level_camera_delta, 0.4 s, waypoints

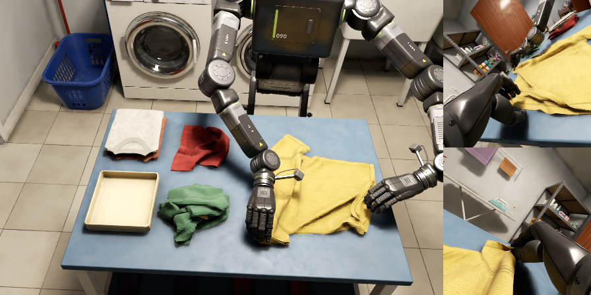R 138 1002 604, -5 72 -69, -12 -69 -71, 0, tips 15 42 125, 22 52 126, 4 50 127, -12 47 122, -28 49 109. L 474 1004 724, -45 88 -13, 85 47 25, 38, tips 15 -20 124, 21 -73 125, 4 -73 125, -12 -74 122, -27 -75 110. Base. Camera 1034, 1 73 69, 100 -2 0

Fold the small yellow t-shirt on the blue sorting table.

R499500499t507545470i496472485m502483490r500500500 L506486500501497496501t500501499i500499500m500500500r500500500l500500500 B500500500
